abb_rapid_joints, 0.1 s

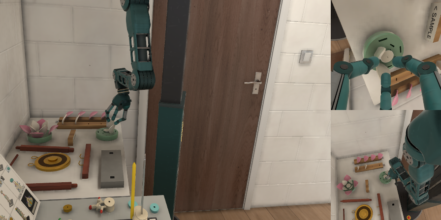R joints 55 -26 115 -5 -107 -37, 190 -95 108, 39 -3 -92, 86 -36 37, 27, tips 0 -22 153, 19 11 153, -19 11 153. Torso joints 835. Base. Camera -198 1366 699, 8 -94 -33, -99 -11 7
MoveAbsJ [54.7,-26.2,114.9,-5.2,-107.2,-36.7], vmax, fine, tool0;
g_MoveTo 27.1;
Set_thumb [0.0,-22.0,152.8];
Set_index [18.9,10.9,152.6];
Set_middle [-18.7,10.8,152.7];
Set_torso [834.7];
Set_base [0.0,0.0,0.0];

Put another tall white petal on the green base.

MoveAbsJ [44.7,-19.4,111.4,-6.4,-109.4,-33.3], vmax, fine, tool0;
g_MoveTo 28.5;
Set_thumb [0.0,-22.5,152.7];
Set_index [19.6,11.6,152.6];
Set_middle [-18.7,10.6,152.8];
